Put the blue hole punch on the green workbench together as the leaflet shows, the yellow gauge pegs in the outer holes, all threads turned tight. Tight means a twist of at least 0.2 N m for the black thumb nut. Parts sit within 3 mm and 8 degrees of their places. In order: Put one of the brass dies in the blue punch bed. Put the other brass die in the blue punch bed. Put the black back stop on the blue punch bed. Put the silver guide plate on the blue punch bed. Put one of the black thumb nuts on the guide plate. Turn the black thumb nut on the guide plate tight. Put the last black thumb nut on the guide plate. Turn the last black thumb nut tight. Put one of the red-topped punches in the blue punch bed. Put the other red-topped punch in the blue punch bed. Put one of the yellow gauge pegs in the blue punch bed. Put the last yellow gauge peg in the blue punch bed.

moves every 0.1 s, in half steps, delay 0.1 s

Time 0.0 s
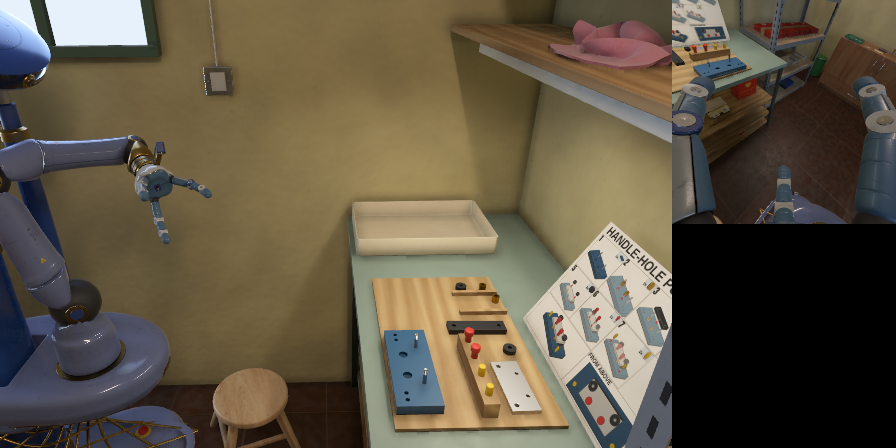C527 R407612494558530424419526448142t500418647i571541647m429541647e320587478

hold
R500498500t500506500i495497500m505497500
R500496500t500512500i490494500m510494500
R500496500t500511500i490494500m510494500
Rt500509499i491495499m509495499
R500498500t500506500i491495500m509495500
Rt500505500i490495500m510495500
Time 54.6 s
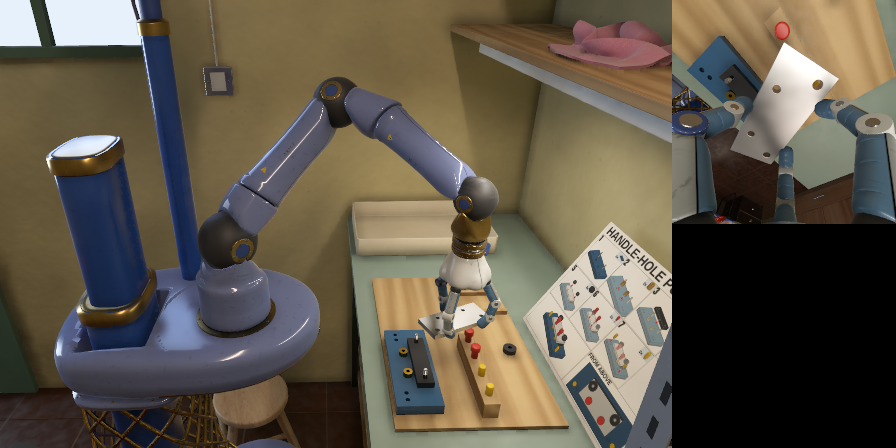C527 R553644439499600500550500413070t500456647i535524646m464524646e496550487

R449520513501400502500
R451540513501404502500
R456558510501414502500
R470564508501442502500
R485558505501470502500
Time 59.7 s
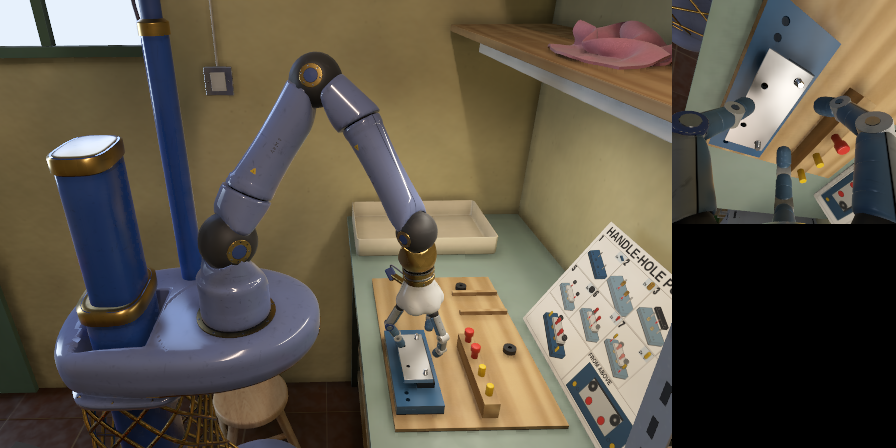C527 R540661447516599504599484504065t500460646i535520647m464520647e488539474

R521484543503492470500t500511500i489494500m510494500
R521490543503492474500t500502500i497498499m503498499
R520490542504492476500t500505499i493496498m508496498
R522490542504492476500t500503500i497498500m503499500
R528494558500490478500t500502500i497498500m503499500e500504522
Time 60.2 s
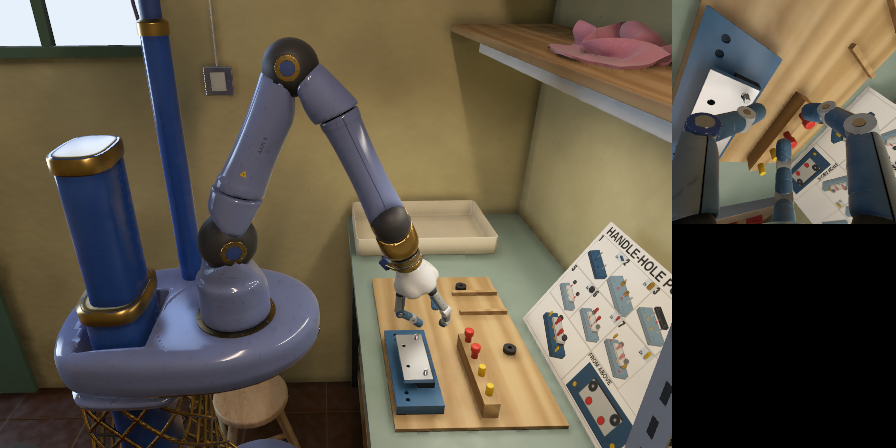C527 R546657459541591509590458510040t500472646i524514646m476514645e478531463

R534496570498488477500t500499501i501501501m498501501e505514566
R541498582496484478500t500501500i499500500m501499500
R552500590494484483500t500504499i495497499m505497499
R553506597492484493500t500501500i500499500m500500501
R544508588490486503500i501500501m499500501
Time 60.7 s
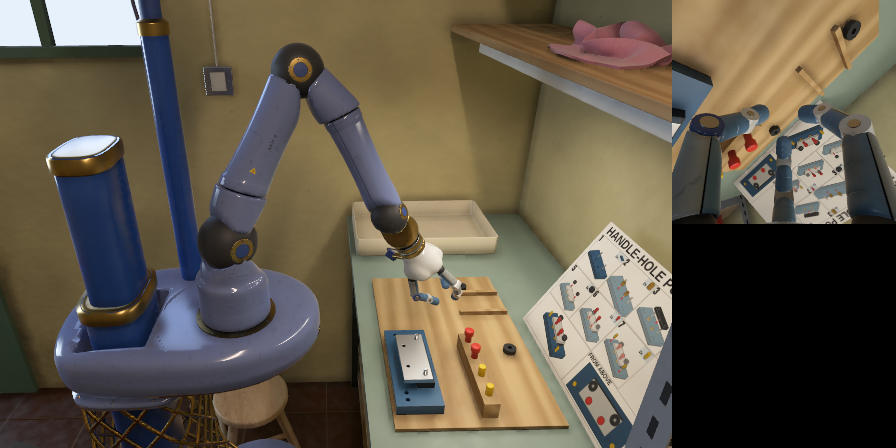C527 R558657480554583512580445523033t500475646i521512646m479512646e480535477

R538510570491488509500m498501501
R535510559492490511500
R533508551492490511500
R528504544493492514500
R524504542496492515500
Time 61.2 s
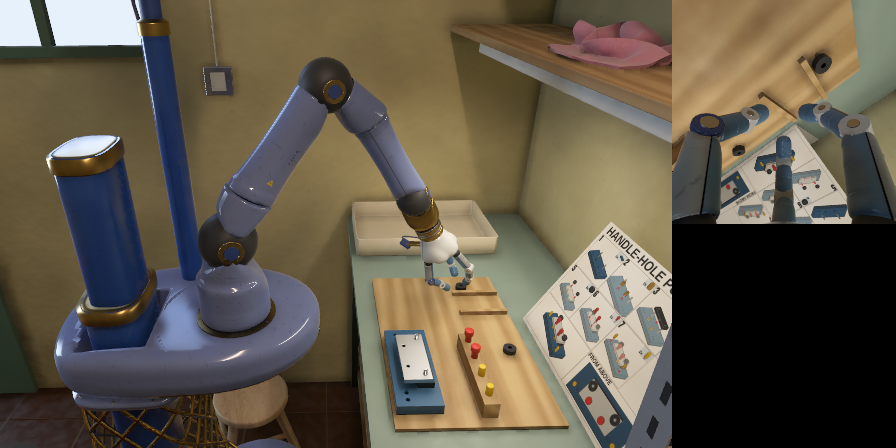C527 R567660497545589508582456537036t500474646i523513647m477513647e492540470

R522508542495492518500
R522512542495492518500
R531522552491490528500
R538536566488488544500e599624504
R534544557488490545500e592640512
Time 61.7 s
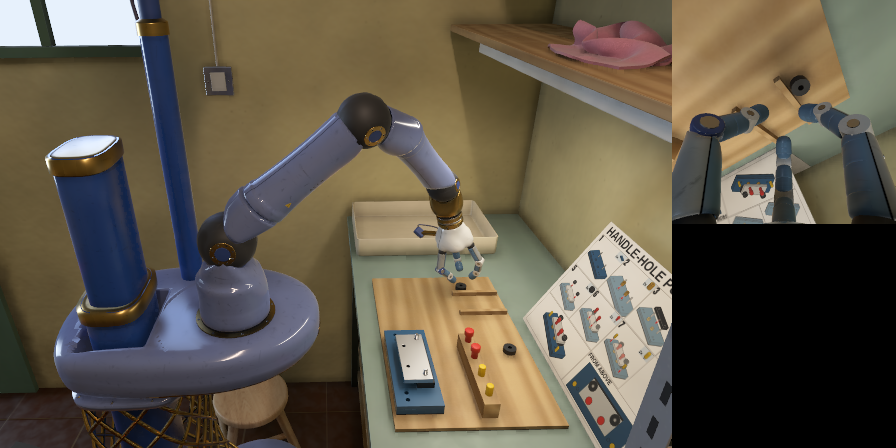C527 R573663508527596505585474545037t500474646i523513647m477513647e509554461

R522544532492492535500e561618517
R508530512496496520500e533574513
R502514504e514532502
hold
R500500500
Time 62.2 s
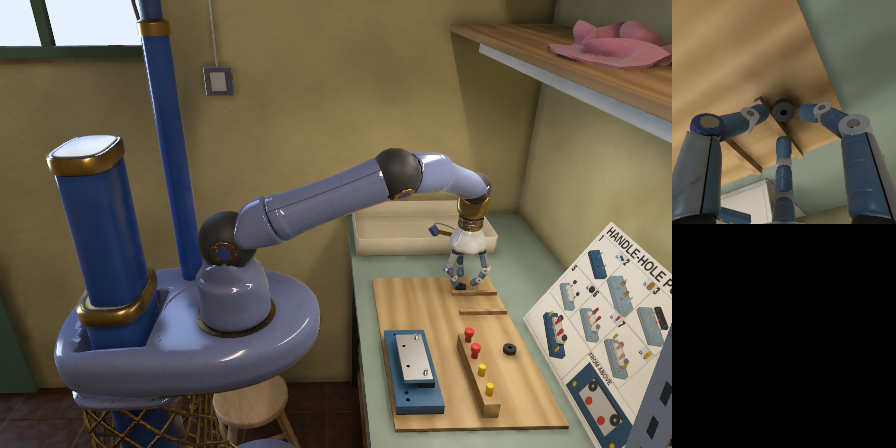C527 R577672517500600499586501551037t500474646i523513647m477513647e524579463

hold
hold
R498510501
R495522503
R496526502
